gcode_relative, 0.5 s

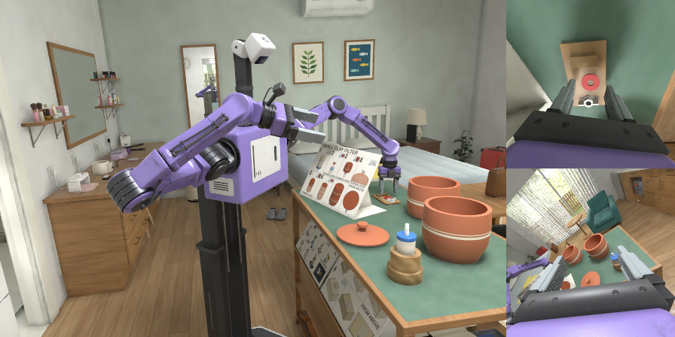R 403 -184 473, 72 63 -29, 50 -77 -40, 94. L 420 636 48, 0 0 -100, 89 46 0, 54. Base. Camera 769 -1027 601, -55 80 -25, 83 55 -6

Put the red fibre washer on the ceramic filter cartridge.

T2 G91 G1 X-0.2 Y0.0 Z-13.7
